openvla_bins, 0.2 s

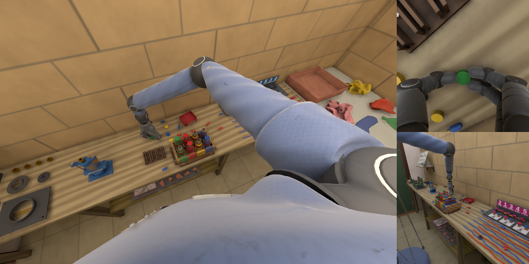R -343 42 1066, 0 54 84, -96 -25 16, 21, tips 0 -24 158, 15 20 160, -15 20 160. Base. Head -15 57. Camera 1742, 0 -54 -84

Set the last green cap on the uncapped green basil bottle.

128 128 128 128 128 128 11 128 128 128 128 127 128 128 128 128 128 128 128 128 128
